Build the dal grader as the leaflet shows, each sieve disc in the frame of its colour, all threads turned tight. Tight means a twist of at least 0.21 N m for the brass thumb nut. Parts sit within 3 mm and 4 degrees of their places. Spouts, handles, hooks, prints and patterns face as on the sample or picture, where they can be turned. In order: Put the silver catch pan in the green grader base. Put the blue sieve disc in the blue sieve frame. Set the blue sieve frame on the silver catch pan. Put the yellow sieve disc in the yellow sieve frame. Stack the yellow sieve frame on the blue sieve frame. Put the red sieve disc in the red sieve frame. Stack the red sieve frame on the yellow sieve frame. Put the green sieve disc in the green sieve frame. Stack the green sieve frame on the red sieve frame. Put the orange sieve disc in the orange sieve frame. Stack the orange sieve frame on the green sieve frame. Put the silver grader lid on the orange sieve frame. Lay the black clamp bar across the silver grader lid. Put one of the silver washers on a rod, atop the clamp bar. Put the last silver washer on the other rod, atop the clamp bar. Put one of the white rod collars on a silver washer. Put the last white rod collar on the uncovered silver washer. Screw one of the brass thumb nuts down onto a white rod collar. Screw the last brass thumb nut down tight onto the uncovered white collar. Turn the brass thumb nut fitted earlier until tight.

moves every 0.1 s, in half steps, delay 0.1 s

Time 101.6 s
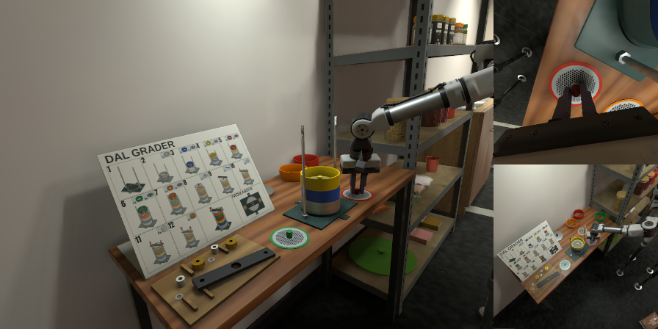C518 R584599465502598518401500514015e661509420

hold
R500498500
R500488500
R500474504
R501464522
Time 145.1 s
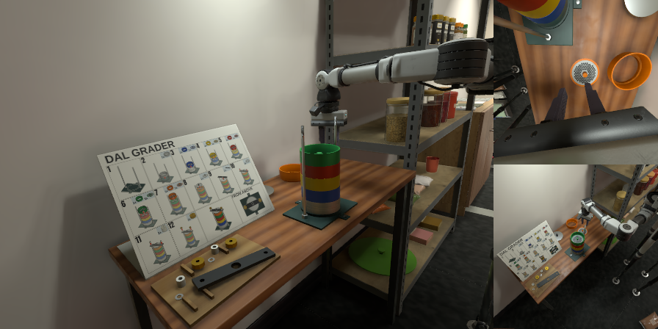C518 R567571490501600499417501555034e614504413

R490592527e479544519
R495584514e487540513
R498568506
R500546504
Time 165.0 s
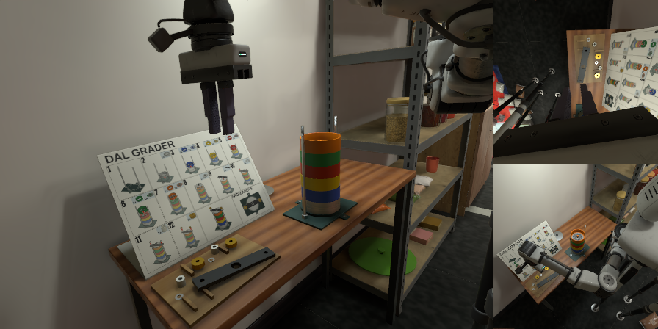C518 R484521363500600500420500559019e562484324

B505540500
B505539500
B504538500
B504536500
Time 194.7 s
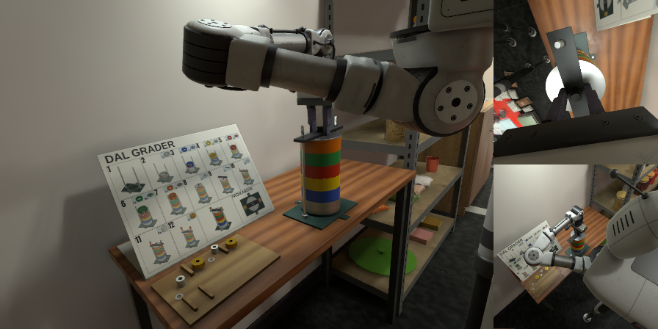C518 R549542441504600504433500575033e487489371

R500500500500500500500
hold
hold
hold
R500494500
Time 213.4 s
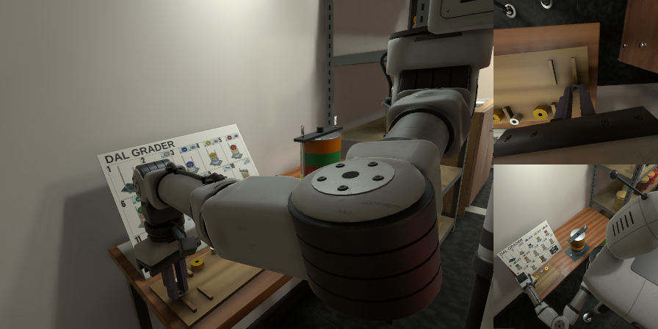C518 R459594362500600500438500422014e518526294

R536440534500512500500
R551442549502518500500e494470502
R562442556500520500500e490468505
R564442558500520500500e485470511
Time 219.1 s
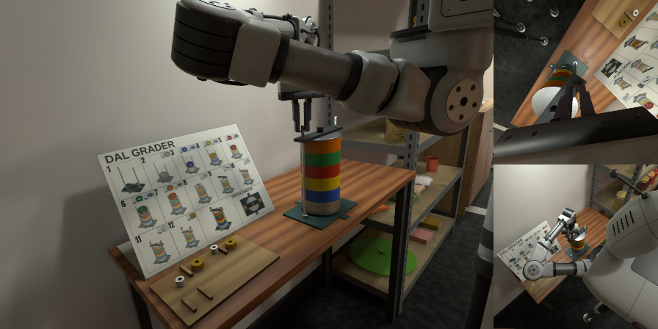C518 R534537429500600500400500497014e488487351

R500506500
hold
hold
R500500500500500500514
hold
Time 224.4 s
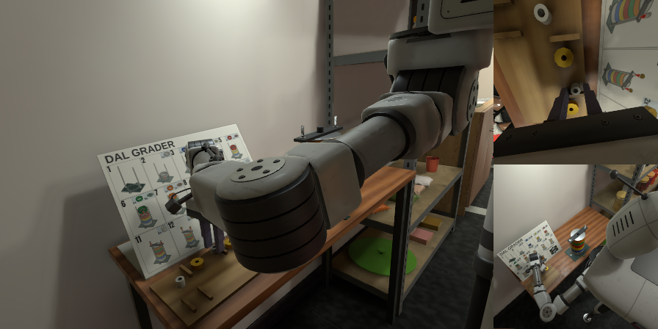C518 R473596395500600500421500562028e503530310

hold
hold
hold
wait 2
R500486500
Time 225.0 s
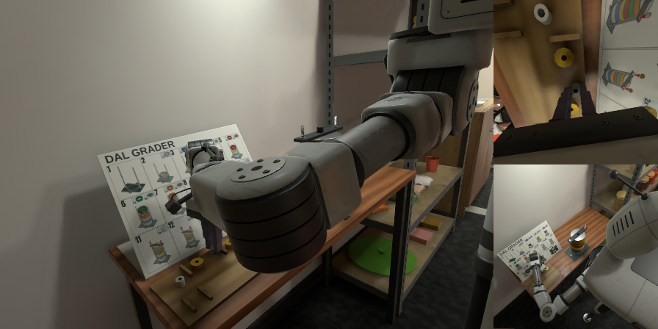C518 R473596395500600500421500562017e503530310

R500472500e498480498
R504450506500498500500e494468500
R511432513
R528422532500494500500
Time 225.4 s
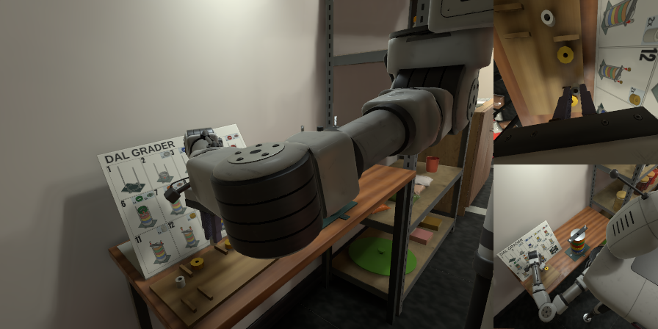C518 R474586396499600500421500561017e502524310

R543422551500488500500
R554432565500484498500e467470544
R559440568500484498500e464470557
R563444570500484500500e464470561
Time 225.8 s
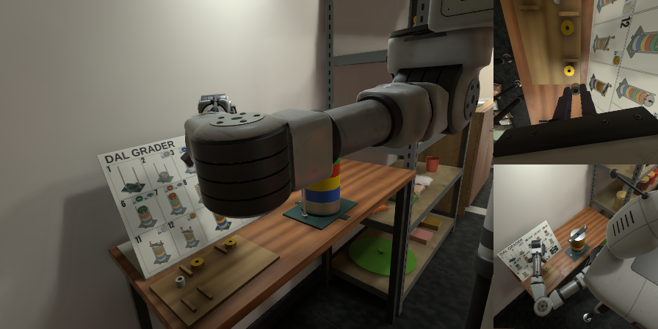C518 R485570409500600500415500552017e495518319

R565446572502482500500e464470568
R567448570502482500500
R571448568500484500500e471464572
R572448563500482498500e475462580
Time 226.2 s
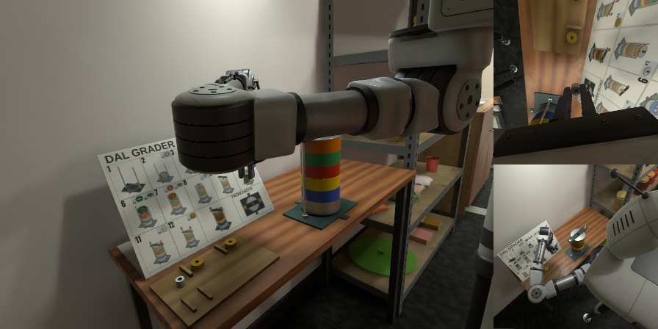C518 R500559424499600500409499541017e488510334

R574446561500482498500e479462580
R578446557502482500500e485458577
R580446555502482500500e491454581
R582446551500482498500e498452584
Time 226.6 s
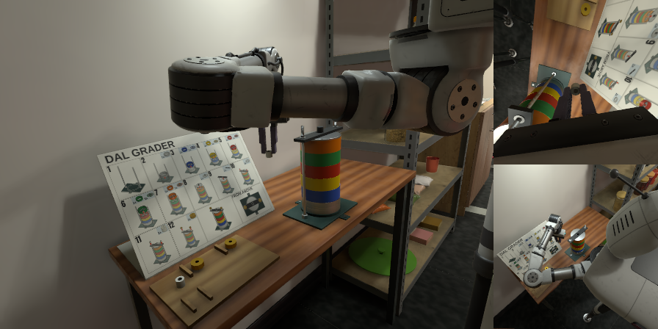C518 R517547436499600500404499528017e485501352

R585448547500484498500e503450582
R587448544502484500500e509448580
R587446542502482500500e515448581
R589446538500482500500e521446579
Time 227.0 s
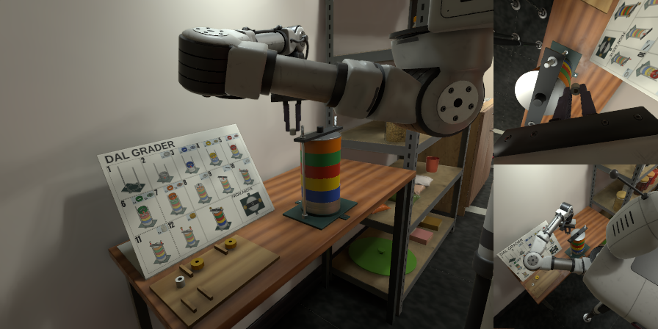C518 R536535445499600500401499516017e487489370

R590448534500482498500e529444576
R592450532500482498500e535442572
R592454530502484498500e533466580
R580470527502486500500e525494579
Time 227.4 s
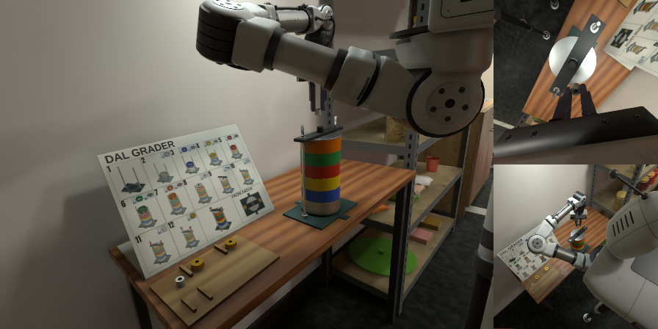C518 R555524452500600500400500502017e494478387

R564490522500488500500
R535510514
R512520503
R500516500
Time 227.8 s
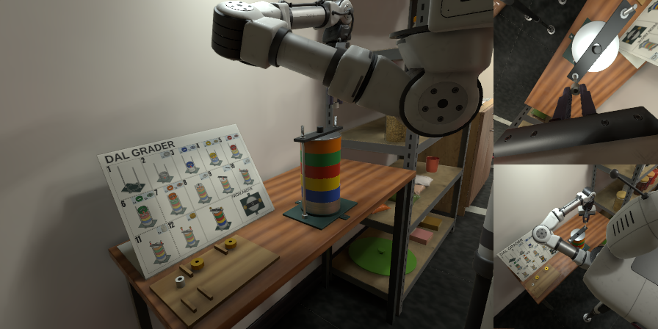C518 R564525455499600500400499497017e497478396

hold
R500502500
hold
hold
hold
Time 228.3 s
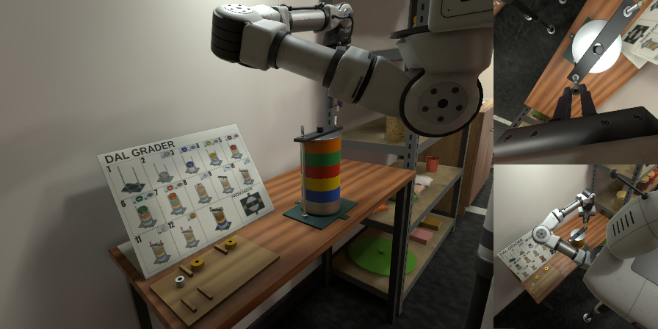C518 R564526455500600500400500497017e497479396

hold
R500506496
R499514492
R498514494
R498510498
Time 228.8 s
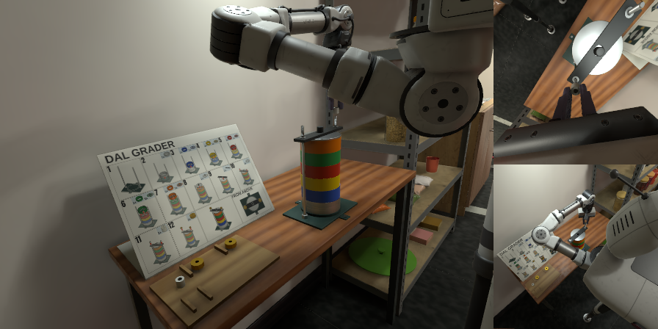C518 R564528454500600500400500497017e496480396

R500508500
R500506500
R500506500
R500506500
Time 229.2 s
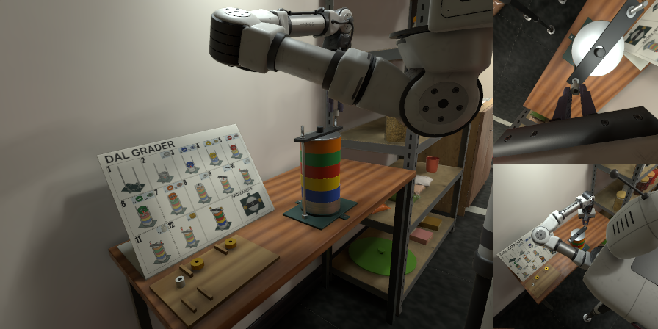C518 R564530454500600500400500497017e496481396

hold
hold
hold
R500506500
R500512500
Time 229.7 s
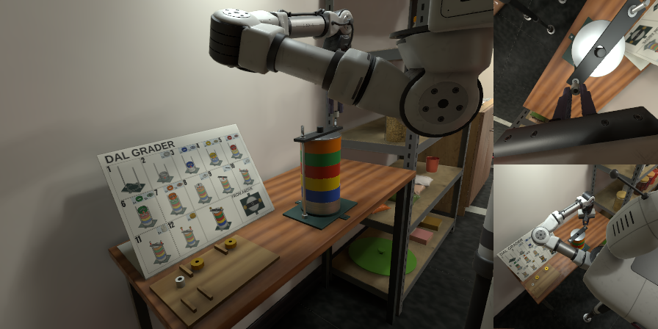C518 R564531454500600500400500497017e495481396

R500516500
R500518500
R500518500
R500518500
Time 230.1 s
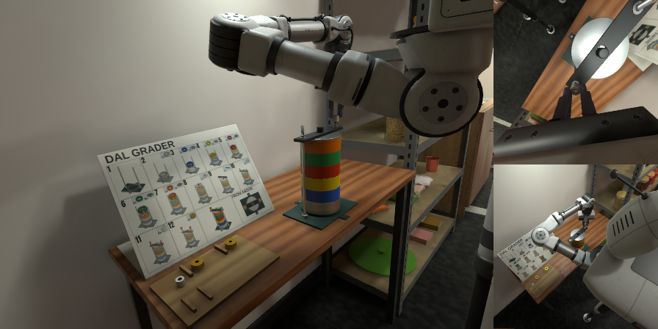C518 R564534454500600500400500497017e495483396

R500514500
R500510500
hold
hold
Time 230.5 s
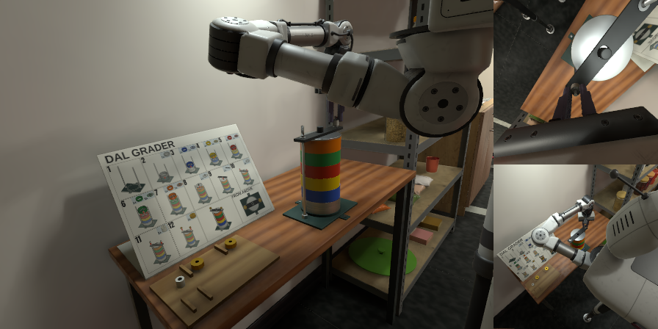C518 R564537454500600500400500497017e495484396

hold
R500500500500498500511
hold
R500500500500500500500
hold
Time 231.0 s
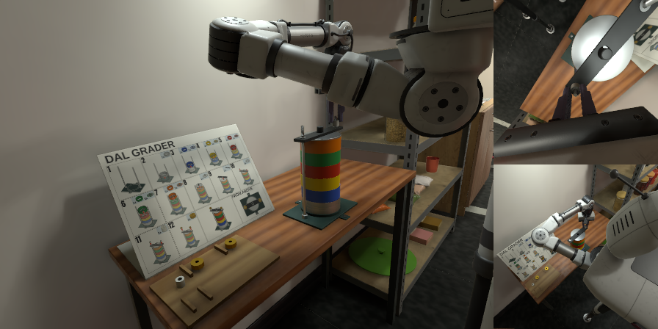C518 R564537454500600500400500497028e495484396

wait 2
R500494500
R500482500e504486496
R498462500e505478492
R496440498e505476490
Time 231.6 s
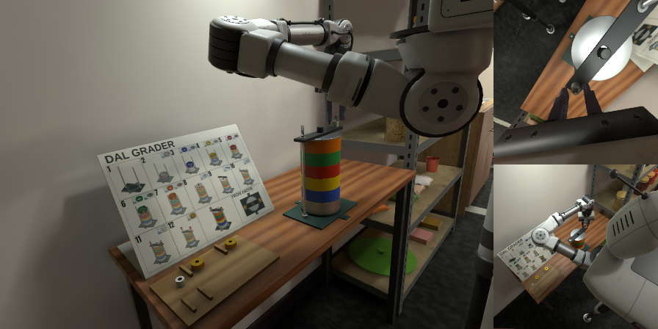C518 R564534454500600500400500497028e495481396

R472452494e494490474
R431490488e475516448
R404524478e463538426
R398538471e463546418
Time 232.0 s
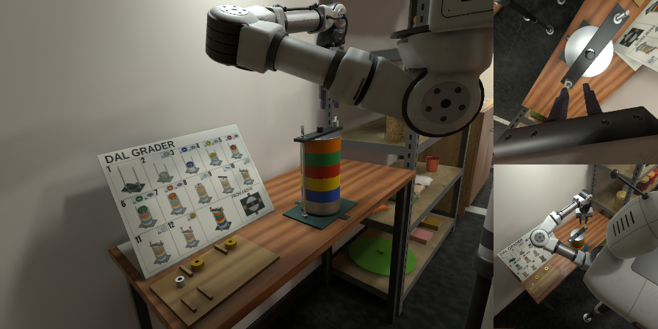C518 R554527452500600500400500497028e491484385

R405540462e468546414
R413542454e476544409
R416544443e482548403
R418544437e489546398
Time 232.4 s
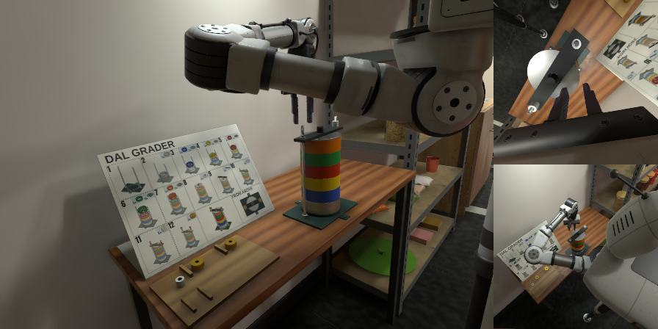C518 R534537444500600500400500497028e485494365

R422544435e497544398
R425542433e505544399
R425542431e514542401
R425544431498500500500e520536403
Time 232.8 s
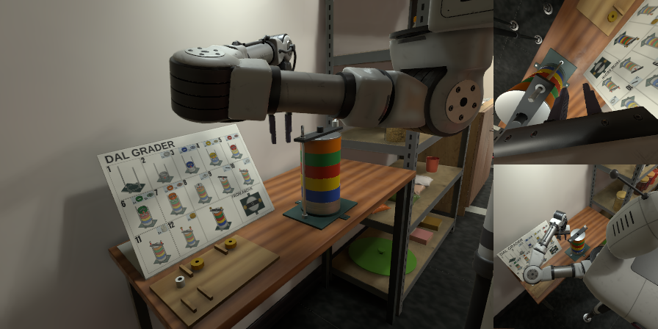C518 R517546430500600501400500497028e486504343

R427544431e531502400
R429544428e538496405
R429542427
R429542427
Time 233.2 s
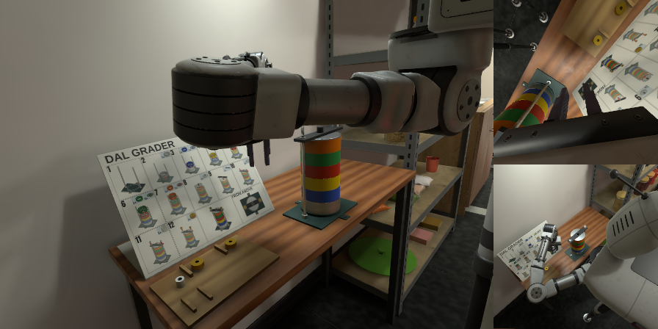C518 R501556414500600500400500497028e494507322

R429544427
R431542426e542526435
R431542426e540518443
R431542424
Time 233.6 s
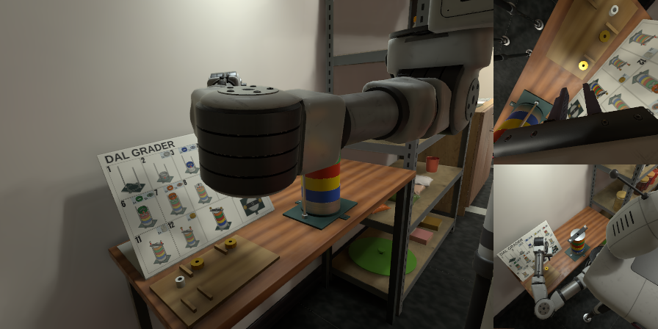C518 R486565399500600500400500497028e503514308

R433544426
R433544426
R433546426e530516470
R433550428e523514480
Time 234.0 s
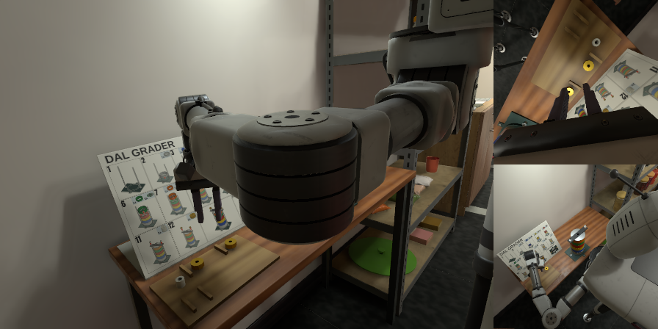C518 R471574383500600501400500497028e510519300

R442554438
R455558451
R470554468e508538497
R485540485e504534502
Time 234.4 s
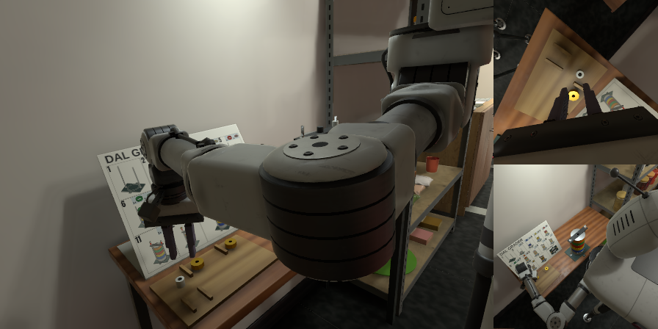C518 R459586371500600501400500497028e513526298

R496524494
hold
hold
hold
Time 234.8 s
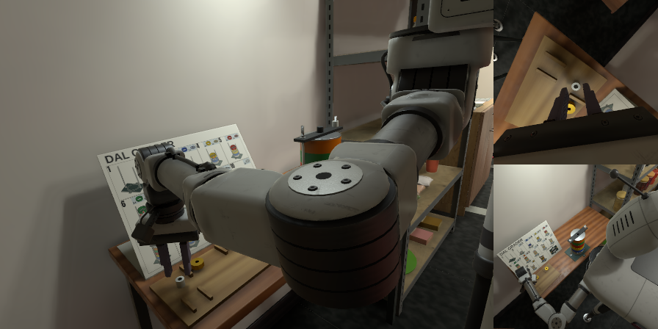C518 R458591369500600501400500497028e514528298

hold
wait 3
R500510500
R500520502
R498524502
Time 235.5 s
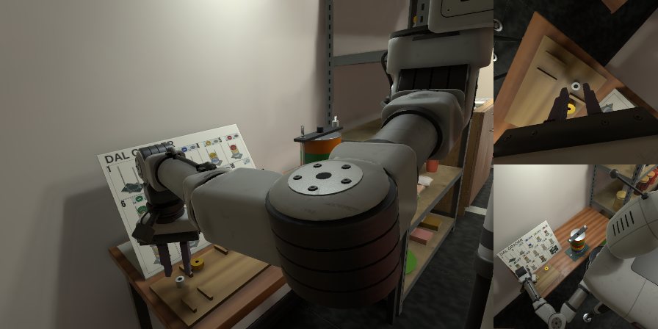C518 R458592369500600501400500497028e514529298

R498520500498500500500
R500512500
hold
hold
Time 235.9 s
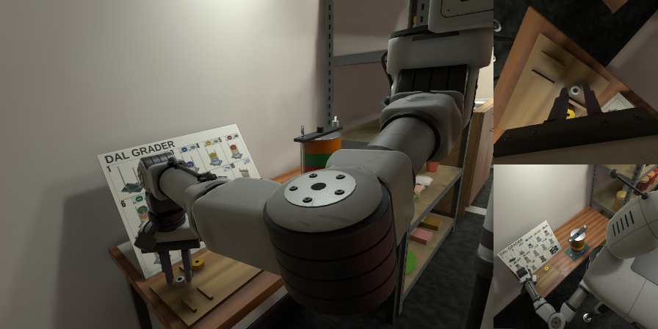C518 R458596370500600500400500497028e514531298

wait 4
R500500498500500500481
hold
hold
hold
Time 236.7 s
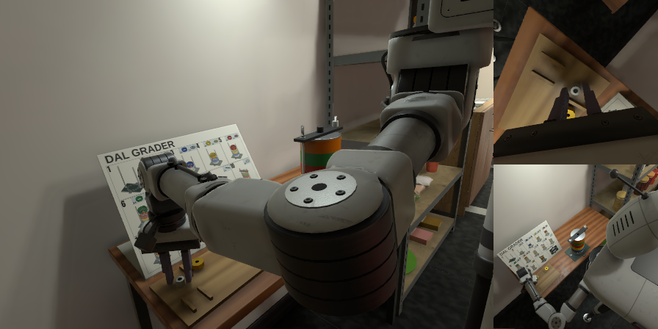C518 R458596369500600500400500497017e514531298

hold
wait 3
R500488502
R502474502
R511456509
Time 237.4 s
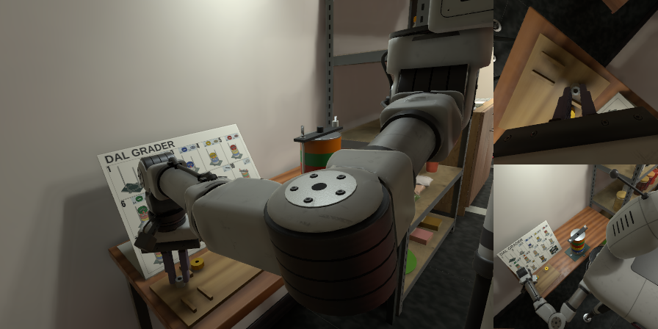C518 R458594370500600500400500497017e514529298

R525442520
R544434535e494470500
R559434548e492468501
R568436554e486468507
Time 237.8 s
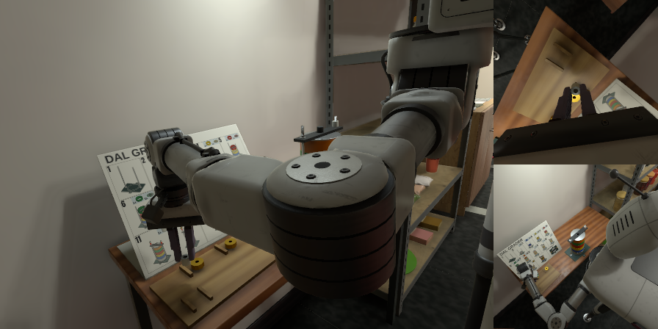C518 R465581375499600500400499497017e512523298

R570438556e481474515
R570438558502500498500e479472517
R570438558
R570438558
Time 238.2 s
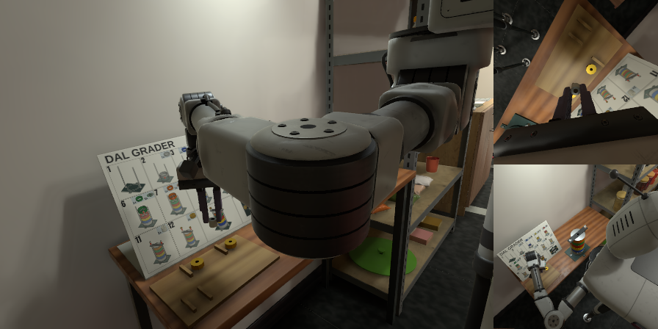C518 R480567387500600500400500497017e508517302

R568436556
R568438556e467458540
R570438556e467446546
R570438556e475416548
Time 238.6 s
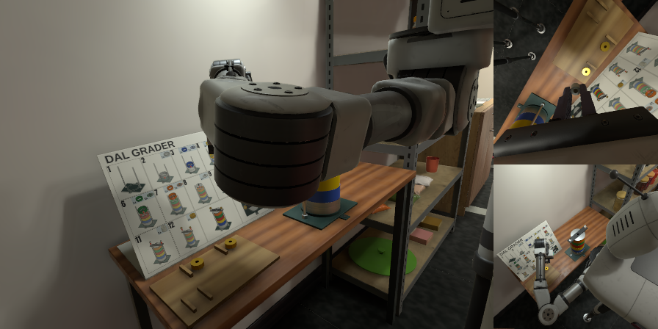C518 R497552400500600500400500497017e501508311

R570436558e477414552
R570436558502500500500e476434562
R570438558e476446568
R570438556e481444571
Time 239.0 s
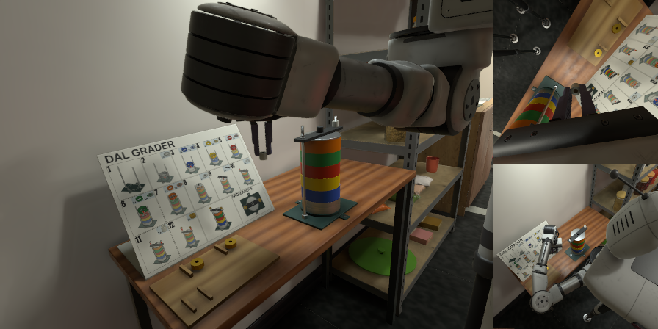C518 R511540410499600500400499497017e496492324

R570436556e483446577
R570438556e482458585
R568442556e488458585
R559462548e497458572
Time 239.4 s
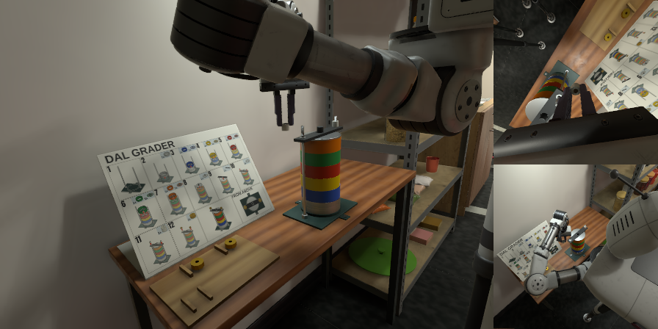C518 R526527422499600500400499497016e492481342

R549484537e502468554
R527508520
R509520507
R500516502
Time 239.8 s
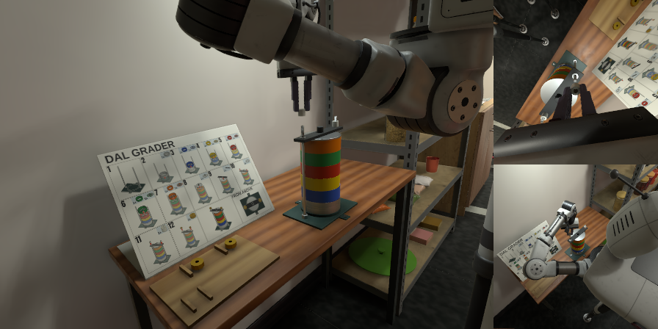C518 R535524429500600500400500497016e492477350

R500506500
hold
hold
hold
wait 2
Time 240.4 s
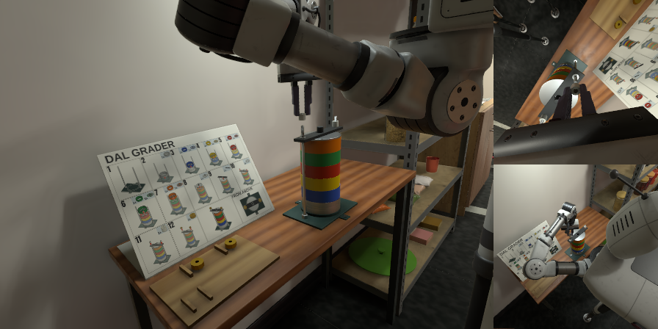C518 R535526429500600500400500497016e492477350

R500508496
R499516492
R498514494
R498510498
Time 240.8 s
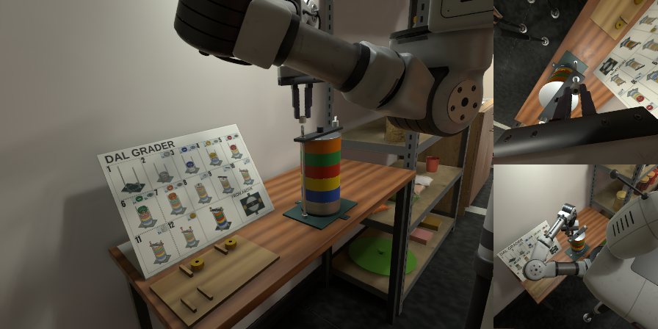C518 R534528428500600500400500497016e492479348

R500508500
R500506500
R500504500
R500506500
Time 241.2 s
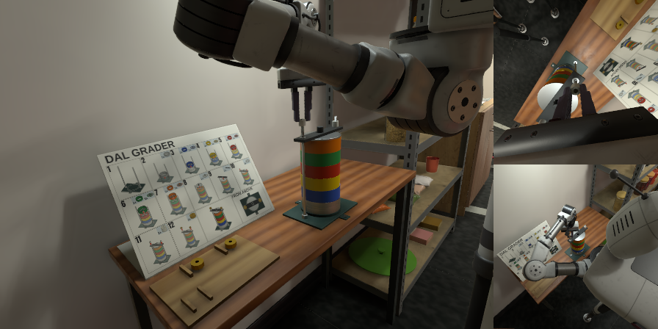C518 R534530428500600500400500497016e491479348

hold
hold
hold
R500506500
R500514500
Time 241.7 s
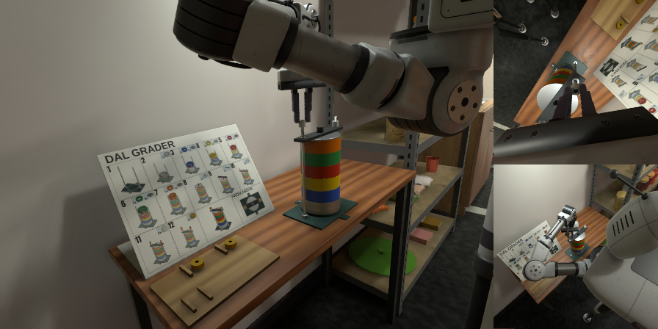C518 R534530428500600500400500497016e491480349

R500518500
R500516500
R500516500
R500516500e500500498
